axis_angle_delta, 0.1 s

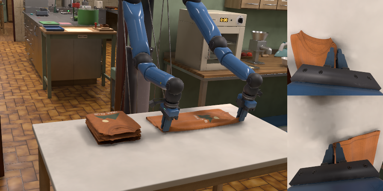R 516 -280 28, -24 4 -97, -95 18 24, 12. L 599 156 28, -24 5 -97, 95 -18 -25, 12. Base. Camera 1629 -1238 642, -77 57 -30, 58 81 6

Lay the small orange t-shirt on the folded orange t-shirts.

right position: 0.0 0.0 0.0
left position: 0.0 0.0 0.0; gripper: 1.9
